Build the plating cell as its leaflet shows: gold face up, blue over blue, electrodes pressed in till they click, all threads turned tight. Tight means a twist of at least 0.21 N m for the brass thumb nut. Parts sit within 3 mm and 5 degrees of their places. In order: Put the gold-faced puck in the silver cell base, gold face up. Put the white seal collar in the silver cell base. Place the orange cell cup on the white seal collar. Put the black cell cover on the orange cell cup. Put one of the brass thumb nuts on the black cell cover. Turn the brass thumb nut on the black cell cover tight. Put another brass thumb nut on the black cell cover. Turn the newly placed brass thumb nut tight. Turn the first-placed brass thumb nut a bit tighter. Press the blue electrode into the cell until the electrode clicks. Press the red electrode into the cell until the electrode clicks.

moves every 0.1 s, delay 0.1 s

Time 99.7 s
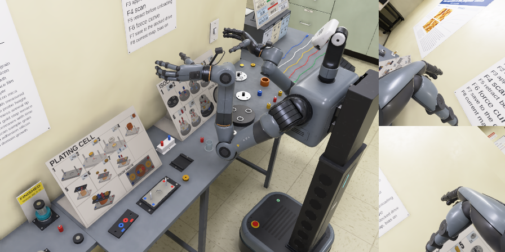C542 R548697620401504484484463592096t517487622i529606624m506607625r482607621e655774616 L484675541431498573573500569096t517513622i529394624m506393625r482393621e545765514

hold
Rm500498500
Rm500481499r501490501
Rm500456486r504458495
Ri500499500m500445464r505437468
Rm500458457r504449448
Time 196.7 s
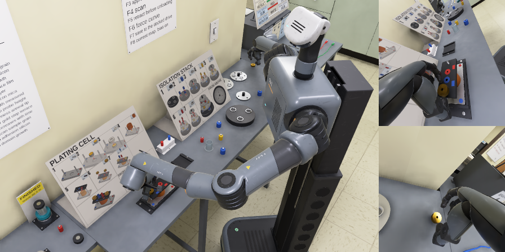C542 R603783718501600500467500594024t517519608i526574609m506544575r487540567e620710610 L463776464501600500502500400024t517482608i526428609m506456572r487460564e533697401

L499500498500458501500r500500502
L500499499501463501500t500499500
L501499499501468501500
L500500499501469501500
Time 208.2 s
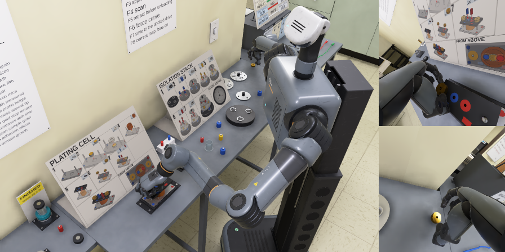C542 R603783718501600500467500594024t517519608i526574609m506544575r487540567e620710610 L464778462501600500598500520011t517474607i526436609m506456566r487460559e545711395

L498500500501545500500t501493497m500499498r500499499
L498500501501545500500r500499499
L499499501501541500500m500499499r500499499
L499500501501536499500
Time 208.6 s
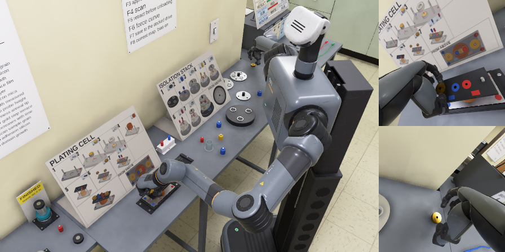C542 R603783718501600500467500594024t517519608i526574609m506544575r487540567e620710610 L464778463500600499588499453011t516473607i526436608m506455564r487458557e544698390

L498500501500532499500
L498499501500528500500
L499499501500526500500
L499499501500527500500e492505510
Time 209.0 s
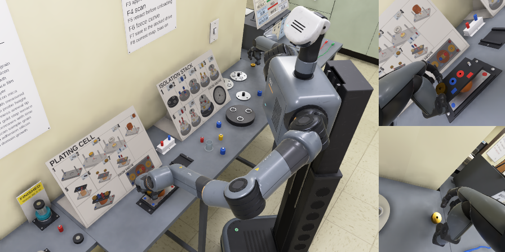C542 R603783718501600500467500594024t517519608i526574609m506544575r487540567e620710610 L463778463501600500558499418011t517473607i526436608m506455563r487458557e536687394

L499499502500532500500e497528511
L499499502500538499500
L500500502500542499500
L501500502500544499500
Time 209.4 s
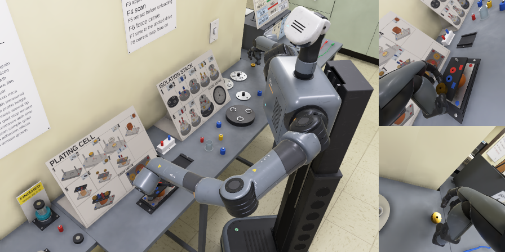C542 R603783718501600501467500594024t517519608i526574609m506544575r487540567e620710610 L463778464500600500510500400011t517473607i526436608m506455563r487458557e533697401

L501499502500545499500
L501499502500546499500
L502499502499540499500
L502499501499530499500
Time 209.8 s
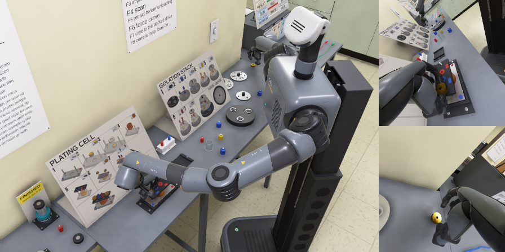C542 R603783718501600501467500594024t517519608i526574609m506544575r487540567e620710610 L464778464500600501445501416011t517473607i526436608m506455563r487458557e525700422

L502499501499519499500
hold
hold
Lt501493498i499509496r500499500
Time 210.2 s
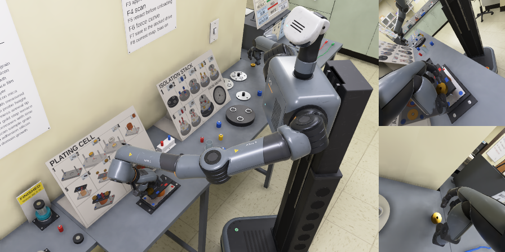C542 R603783718501600500467500594024t517519608i526574609m506544575r487540567e620710610 L464778465501600501428501431011t517473607i526436608m506455563r487458557e523700430

Lt501497499i500505499
Lt500500499i500501500r500501500
L501500500t500501500i500499500r500501500
L501500500500498500500t500502499i500498499
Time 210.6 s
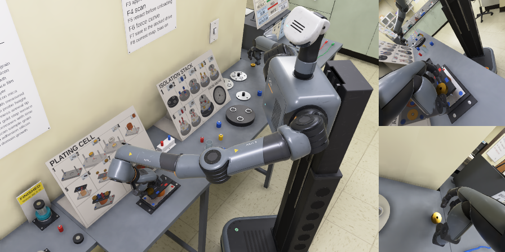C542 R603783718501600500467500594024t517519608i526574609m506544575r487540567e620710610 L464778465501600501428501431013t517474608i526435609m506455563r487458557e523700430

L500499500500490500500t500502500i500498499e503497483
L500498500500481500500t500503499i500497499
L499497498500469500500t500505500i500494500m500501505r500501504
L499496497500459500500t500506501m500500506r500501505
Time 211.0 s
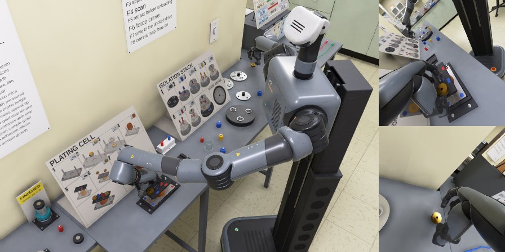C542 R603783718501600500467500594024t517519608i526574609m506544575r487540567e620710610 L464777465501600500450500413019t517478607i526431608m506455564r487459557e526699418

L500496497500455500500t500503501i500497501m500500506r500501505e522493447
L500498497500455501500t501500500m500500506r500500506e522488454
L499499498500457501500t500498499m500501505r500500505
L499500498501459501500m500501504
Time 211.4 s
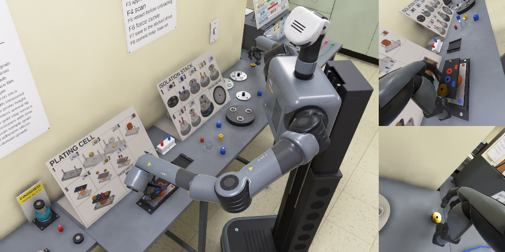C542 R603783718501600500467500594024t517519608i526574609m506544575r487540567e620710610 L463776464501600499515499401023t517481608i526428609m506456573r487459565e534695398

L500500498501463501500e510481480
L500499498501468501500e509486485
L500499499501470501500
L501500500501469500500
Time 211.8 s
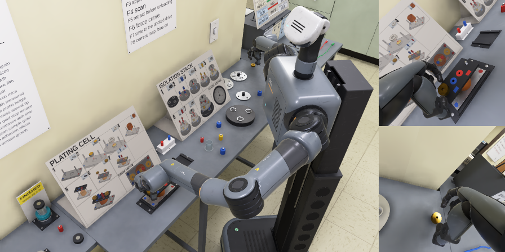C542 R603783718501600500467500594024t517519608i526574609m506544575r487540567e620710610 L463776463501600499562499422022t517480607i526428609m506456574r487459566e539690391

L501500500500467501500
L500500499500465501500
L500500498500461501500
L500500498500456501500
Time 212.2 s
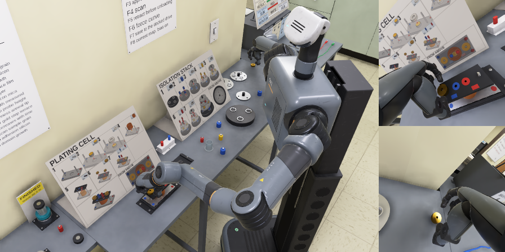C542 R603783718501600500467500594024t517519608i526574609m506544575r487540567e620710610 L464776463502600500593499465022t517480607i526428609m506456574r487459566e545702390

L500500498499454501500
L500500499499454501500e494525523
L501500499499454501500
L501500499498454500500
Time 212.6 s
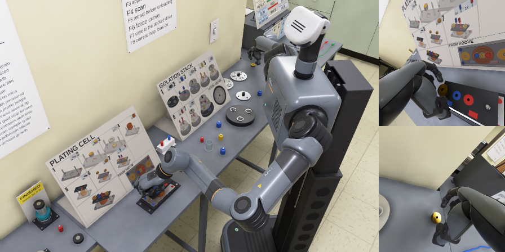C542 R603783718501600500467500594024t517519608i526574609m506544575r487540567e620710610 L464776462500600501595499533022t517480607i526428609m506456574r487459566e544714398

L502501500499454500500e486519538
L502501500499454500500
L501501500498455499500
L502504501499456499500
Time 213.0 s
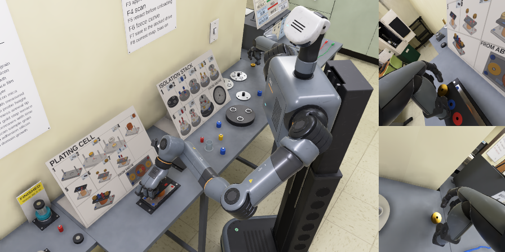C542 R603783718501600501467500594024t517519608i526574609m506544575r487540567e620710610 L465776462500600501552499585022t517480607i526428609m506456574r487459566e539721416

L502504501499464499500e491507537
L502504500499474499500e493502527
L501501500499486500500
hold
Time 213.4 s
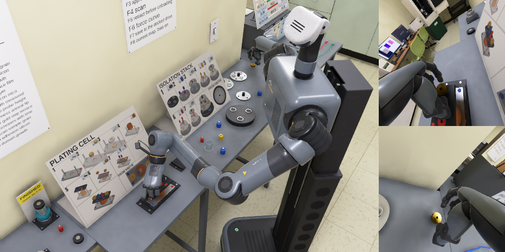C542 R603783718501600500467500594024t517519608i526574609m506544575r487540567e620710610 L466778463500600500514500599022t517480607i526428609m506456574r487459566e536723427

L500500499
hold
Lt501498501i500503500
Lt500495501i499505500
hold
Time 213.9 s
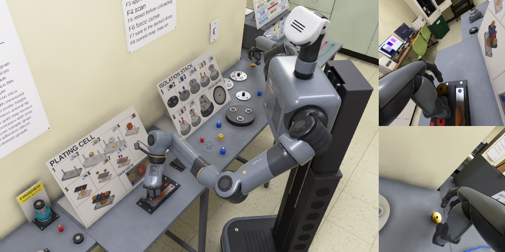C542 R603783718501600500467500594024t517519608i526574609m506544575r487540567e620710610 L466778463500600500514500599020t517479608i526429609m506456574r487459566e536723428

Li500505500
L500500499500501500500t500502500i499505500
Lt500503499i499505500
Lt500499499i500502499
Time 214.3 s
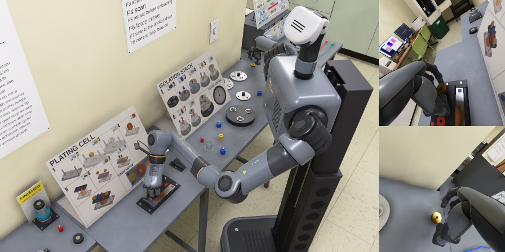C542 R603783718501600500467500594024t517519608i526574609m506544575r487540567e620710610 L466778463500600500515500599015t517477608i526435609m506456574r487459566e536723427

L500500500500501499500t501494498i500505497m500500498r500500498
L500500501500503499500t501491498i500506496m500500497r500500497
L500500500500509500500m500500497
L500500499500518501500t500492498i499509497m500500497r500500497
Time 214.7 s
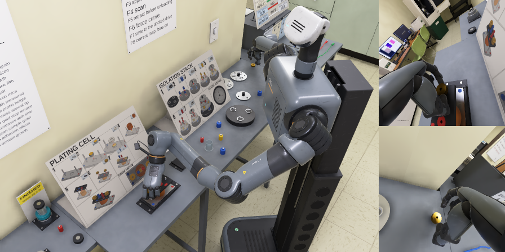C542 R603783718501600500467500594024t517519608i526574609m506544575r487540567e620710610 L465778463501600500518500598012t517475607i526436608m506456572r487459564e537723426

L499500499500530500500t500494498i499507498m500500497r500500497
L499500498500540500500t500496498i499506498m500500497e507490460
L499500498500544500500t501495498i499507497m500500497r500500497
L498500498501545500500t501494498i499508497m500500497
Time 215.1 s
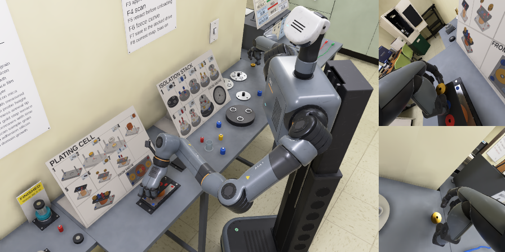C542 R603783718501600500467500594024t517519608i526574609m506544575r487540567e620710610 L465778462500600499563500578012t517474608i525436609m506456569r487459561e540720410

L498500499501546500500t501493497i499509496m500500497r500499497e512480461
L498500499500545500500t501492496i499510495m500500497
L498500500501545500500t502490496i499511494r500499498
L498500500501545500500i499512494m500499498r500499499e508476474
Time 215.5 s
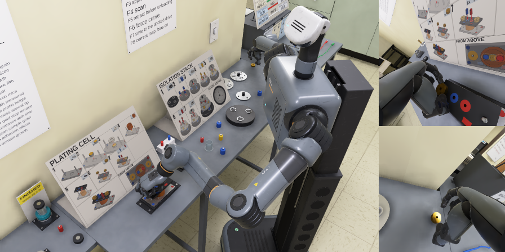C542 R603783718501600500467500594024t517519608i526574609m506544575r487540567e620710610 L464778462500600499598500520011t517474607i525436609m506456565r487458558e545711396

L498500500501546500500r500499499
L498500501501545499500i499511495
L499500501501541499500
L499500501501537500500
